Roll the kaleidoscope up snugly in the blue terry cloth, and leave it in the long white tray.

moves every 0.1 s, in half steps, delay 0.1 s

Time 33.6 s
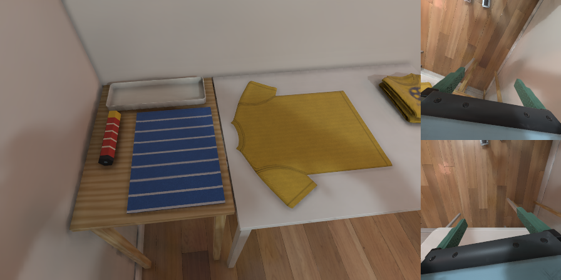C554 R597617263500600500406500466110e665595247 L497597220501600500406501465110e472576156

hold
B502499500
B509497501
B517495503
B526492505
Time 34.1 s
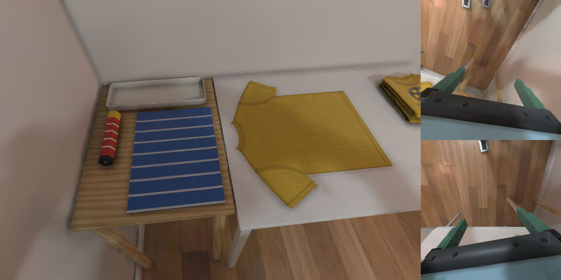C554 R597616265500600500406500466110e665595248 L497597222501600500406501465110e472576158

B534490506
B542487507
B548485508
B553484509
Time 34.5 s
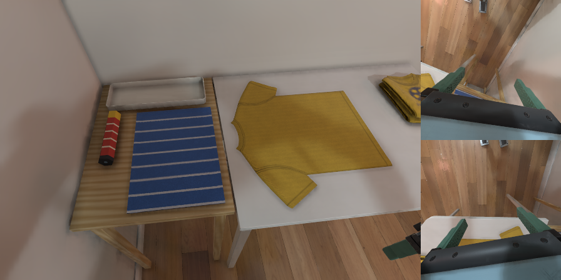C554 R593617282500600500407500464110e661595264 L494597237501600500407501463110e470576170

B557483510
B561482510
B564481511
B565480511
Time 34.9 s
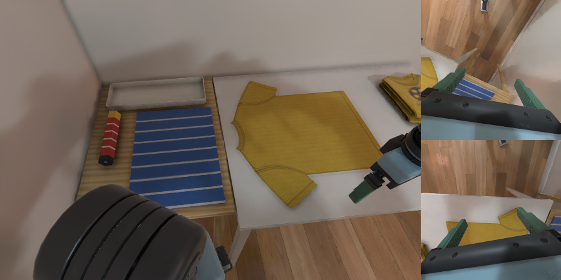C554 R586617308500600500408500461110e655595292 L489597261501600500408501460110e467576192

B565480511
B564481511
B561481510
B558482510
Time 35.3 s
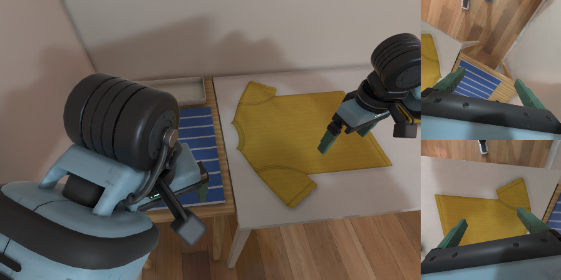C554 R578617338500600500409500458110e647595324 L482597287501600500410500457110e463576218

B554484509
B549485508
B542487507
B535489506
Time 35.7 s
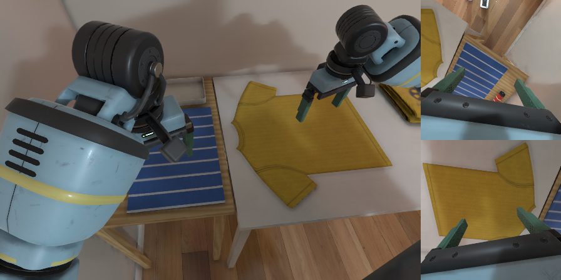C554 R570617361500600500410500456110e640595350 L476597308501600500411501455110e459576239

B528492505
B520494504
B511497502
hold
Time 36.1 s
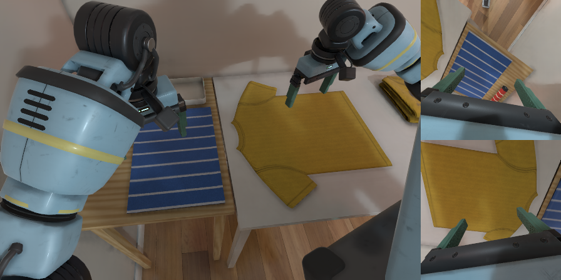C554 R566617373500600500411500454110e636595364 L473597318501600500412500453110e456576250

hold
hold
hold
hold
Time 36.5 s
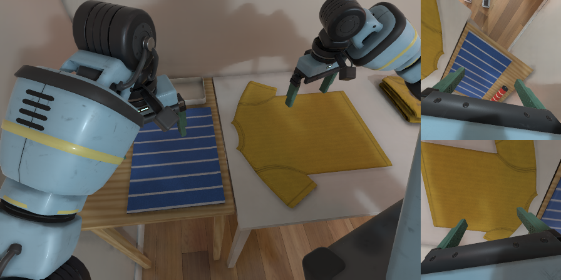C554 R566617372500600500411500454110e635595365 L473597317501600500412501453110e456576251

hold
hold
R479508473500484504460e496488498 L479518519506466501460
R458518447500470509460e494482498 L457538538512432498500
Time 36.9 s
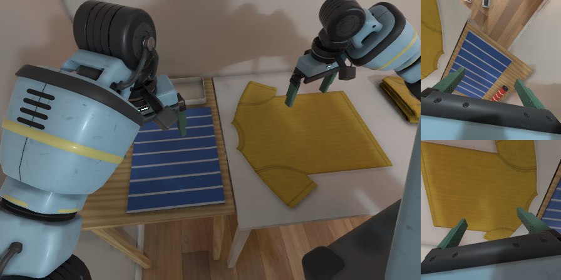C554 R566617372499600500412499453110e636595365 L472597318500600501413501450110e456576251

R451520437500466509460e491476496 L447546542512420497500
R453522436500464509460e485478495 L449546543513420495500
R453518436500464511460e480488496 L450542544515420496500
R453520438500466511463 L449546543514422493500
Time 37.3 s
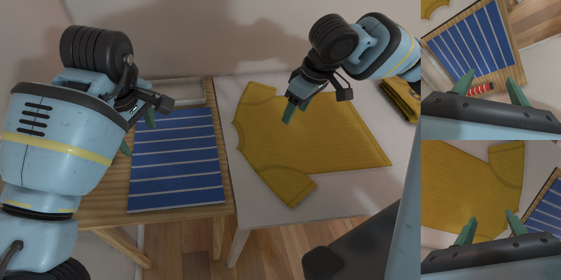C554 R555622358493600500428494431056e633590364 L461607328500600510457509410070e455580251

R452520440502466510500 L448544545515422491500
R453522438502466510500 L449546543516422489500
R453520436504464511500 L450542544517422486500
R453518438504466511500 L450542544515422485500
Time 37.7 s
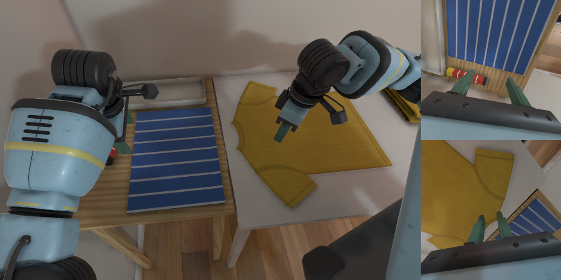C554 R545626344486599498449491415026e626593363 L450617337498598520517520403070e454585252

R451520437504466511500 L450544544516422483500
R453520438504466511500e459506489 L450544546517424481500
R453520438506466511500 L450542546516424479500
R453520438506466511500 L450542544517424477500
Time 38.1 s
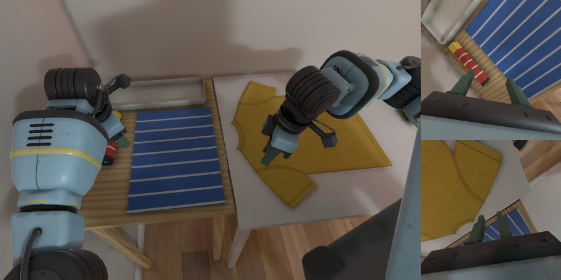C554 R534631330478598497474492404026e616595361 L438627347497596529570523433070e454590256

R453520438508466512500e453528484 L450542544517426475500
R453518438508466512500 L450542544517426475500e511520529
R453518438508466512500 L452542547516426472500e520518535
R457518444509470510500 L454538541516432472500
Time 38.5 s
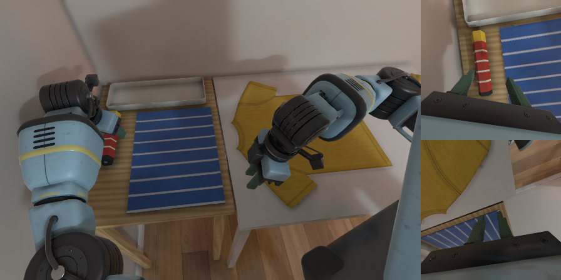C554 R524635316471596496501496400026e605600357 L427637356496592539598511485070e456595262

R474512465506482507500 L471524527512458481500
R492504488
hold
hold
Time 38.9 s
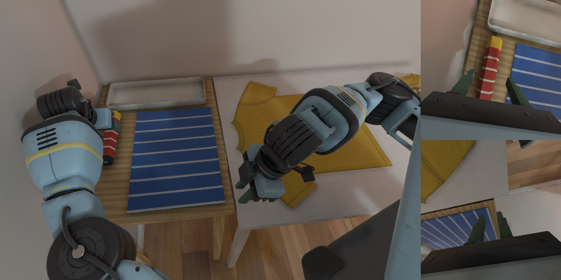C554 R519637310468595496512500401026e599601354 L422641360495590544599500511070e459598268

L498522499
L499544497
L501550498
L500544500500502500500
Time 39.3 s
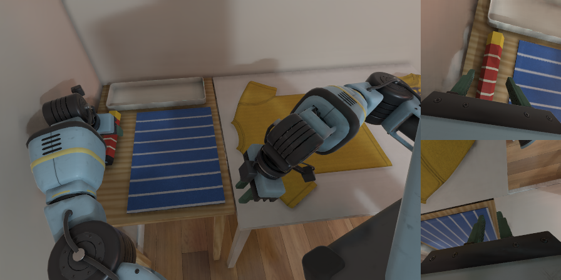C554 R519637310468595496512500401026e600601354 L422647360495590544599500511070e459601267

L500540500
L500536500
L500522500
hold
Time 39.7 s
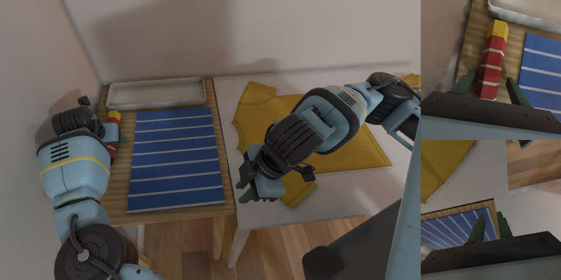C554 R519637310468595496512500401026e600601354 L422655360496590544599500510070e459605267

hold
hold
L500500500500500500460
hold
hold
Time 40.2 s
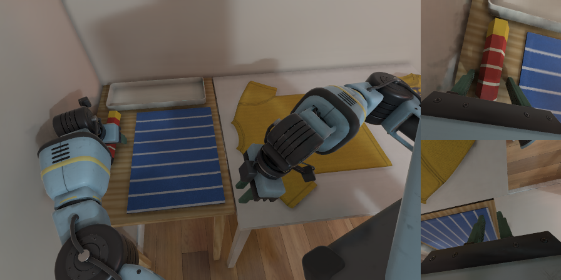C554 R519637310468595496512500401026e600601354 L422655360495590544599500510069e459606267

hold
hold
hold
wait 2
L501470498
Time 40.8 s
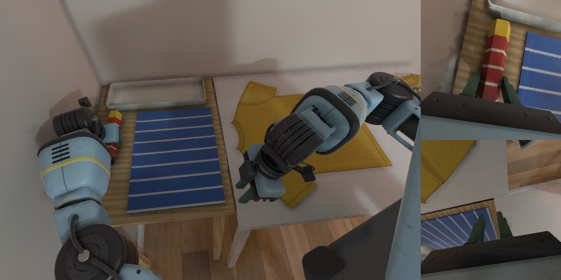C554 R519637310468595496512500401026e600601354 L422655360495590544599500510044e459606267

L503442497498502499500
L518442493495514502500
R500500500 L535462485492528503500
L552482477489544504500
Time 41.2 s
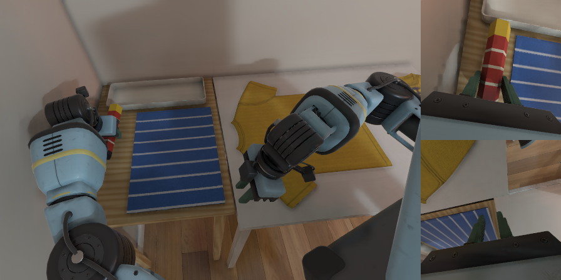C554 R519637310467594496512500401026e600601354 L425646359498591542600501503044e458601267

L563494471488556503500
L570498469488560502500
L571498467489560500500
L573500468492562499500
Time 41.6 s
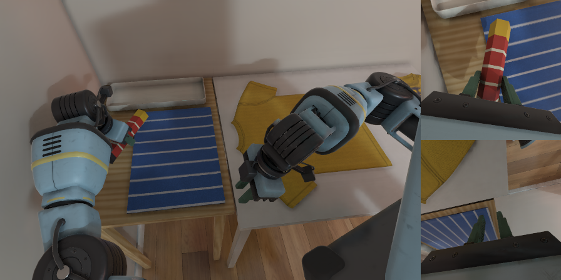C554 R519637310468594496512500401026e600601354 L439644353511594532592502462044e456600263

L571500467495564496500
L571498467497566492500
L573500468500566491500e497502497
L570506469502564490500
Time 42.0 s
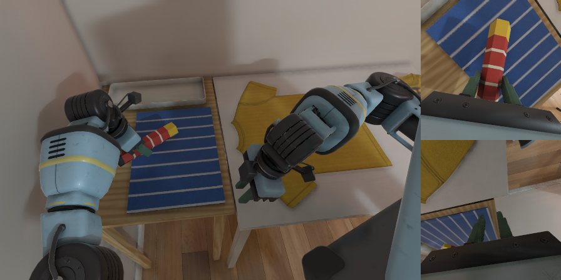C554 R519637310468595496512500401026e600601354 L454644346527594520563498423044e455601260

L568512468505562489500
L566520470507560488500
L559526473507554488500
L537518485504532491500
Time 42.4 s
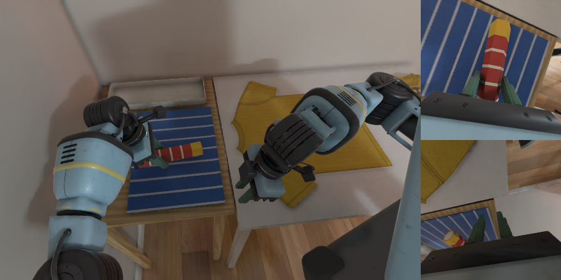C554 R519637310468594496512500401026e600601354 L469647339540591508522499402044e454604259

L513506495502510496500
hold
L498500499500500500500
hold
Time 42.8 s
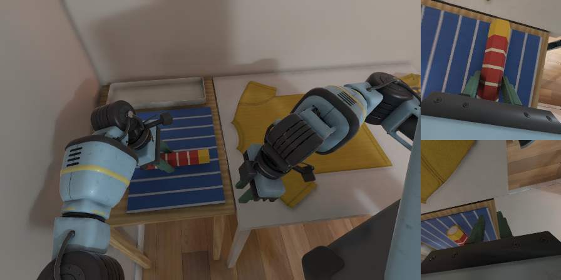C554 R519637310468595496512500401026e600601354 L472648338543590506512500401044e454606258

L500502500
L500512500
L498524499
L497526501
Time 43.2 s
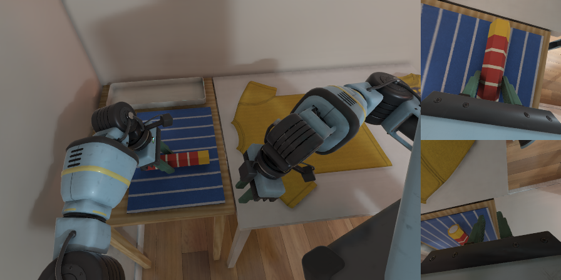C554 R519637310468594496512500401026e600601354 L472650338543590505512500401044e454607258

L497520501
L500510500
hold
hold
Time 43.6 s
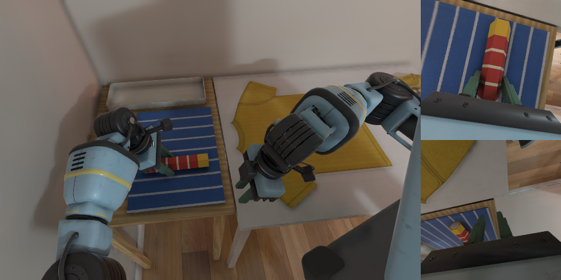C554 R519637310468595496512500401026e600601354 L472654338544590506512500401044e454609258

hold
hold
L500502500500500500522
hold
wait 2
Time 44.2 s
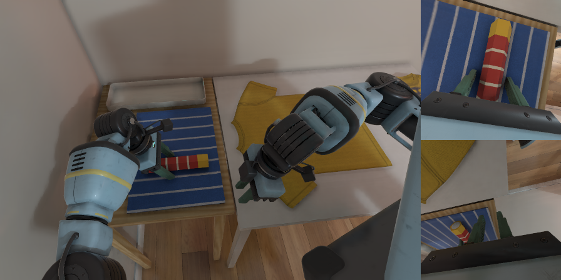C554 R519637310468595496512500401026e600601354 L472654338544590506512500401067e454609258

L496488498
L487470499
L480458496
L480456496499500502500
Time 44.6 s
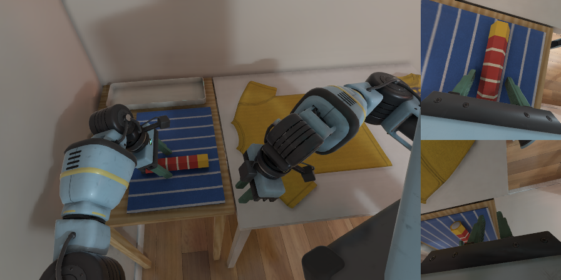C554 R519637310468595496512500401026e600601354 L470650337544590506512500401066e454608258

L481456489499500506500
L485458480499500508500
L489470480499500508500
L495486491
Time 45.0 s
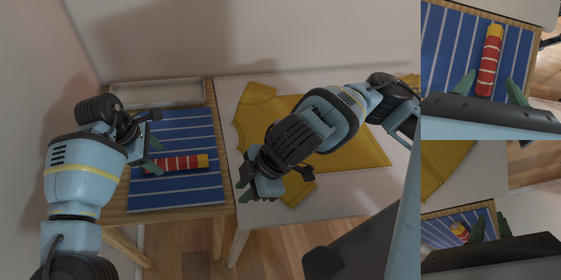C554 R519637310468594496512500401026e600601354 L466641334540592505513500401066e453603257

hold
hold
hold
R473508508 L488508468498500514460e488490467
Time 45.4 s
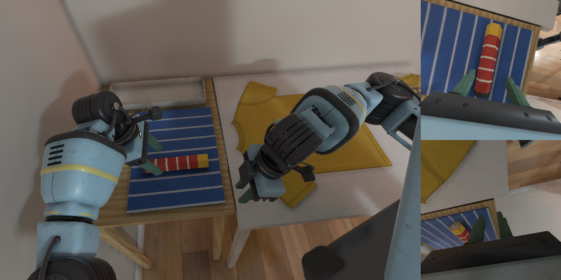C554 R519637310468595496512500401026e600601354 L466640334538592505512500401066e453602256

R445518516 L473518436496500529500
R440524513 L465520426496500533500
R444528513 L469522430497500532500
R455532513 L473524441497500527500
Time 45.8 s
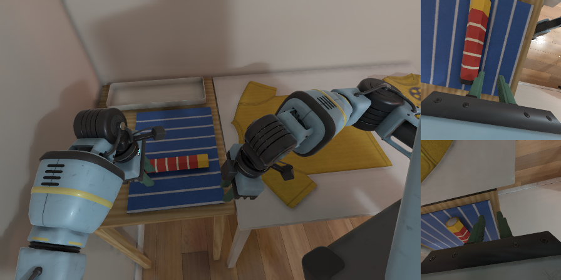C554 R508641313468595496512500401026e594602351 L460643321519598503512500401026e449600245

R465534511 L478530449497500523500
R473536508 L483536460496500520500
R478540506 L486538468497500516500
R488536503 L491536481499500508500
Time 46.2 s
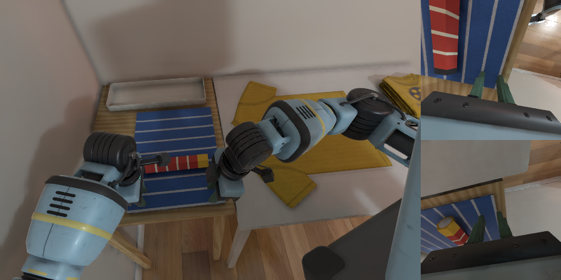C554 R501649315468595496512500401026e589607347 L456650310502600500512500401026e447602235

R496530500 L496530494
R500522500 L500522500
R502516501 L502516501
L502510501
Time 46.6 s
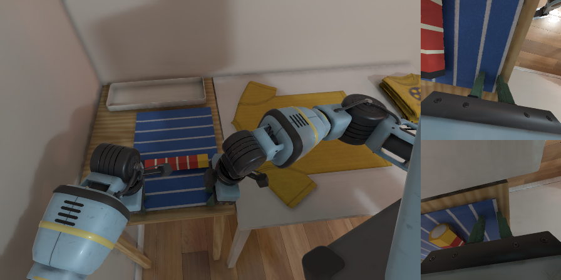C554 R500655315467594496512500401026e589610346 L455656309500600500512500401026e447604233

R500508500
R500508500
hold
R500506500499500497490 L500508500498500499490
R501506503499500497490 L501508503498500499490
R500508504500500500490 L501508503500500500490
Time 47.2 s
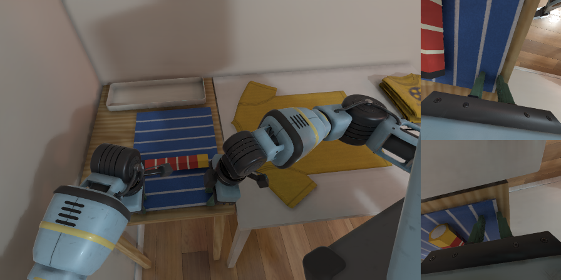C554 R500655315467594496512500401022e589611346 L455656309499600500512500401021e447604233

R500508504500500500492 L498508504500500500492
R500506504501500498492 L498510504498500499495
hold
R499508502
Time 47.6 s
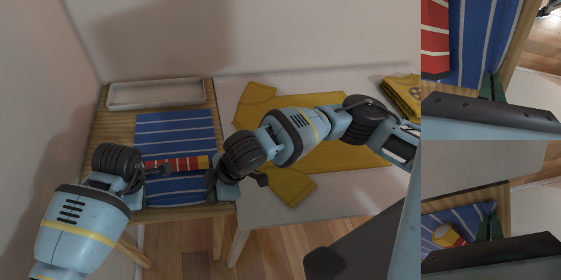C554 R500655316467594497512501401006e589611346 L455656310499600500512500401005e447604233

R499506502498500499500
hold
hold
hold
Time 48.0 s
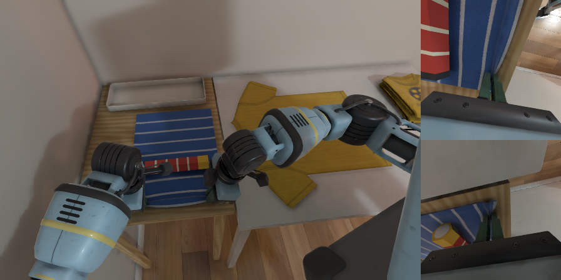C554 R500655316467594496512500401006e589611346 L455656310499600500512500401005e447604233

R499484508 L498486506
R498460514e501470503 L497464512e500480511
R498450519500500500495 L497450518
R499452523 L498450521
